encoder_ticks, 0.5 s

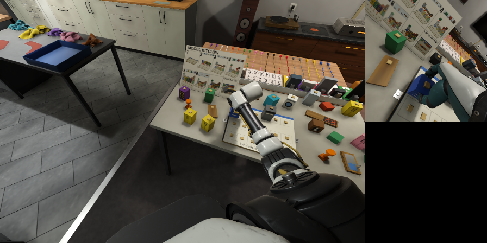R joints 15 39 80 16 -68 39, 484 -557 90, 0 1 -100, 74 -67 -1, 45, tips 15 17 124, 23 77 125, 7 77 125, -10 43 56, -22 41 51. Torso joints 443. Base. Head -24 50. Camera 61 -36 695, 58 -26 -77, -41 -91 0
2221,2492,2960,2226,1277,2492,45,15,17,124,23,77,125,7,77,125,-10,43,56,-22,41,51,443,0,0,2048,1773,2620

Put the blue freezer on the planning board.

2402,2455,2670,2182,1387,2405,31,18,50,114,22,59,122,6,60,120,-10,43,56,-21,41,52,443,0,0,2048,1773,2620
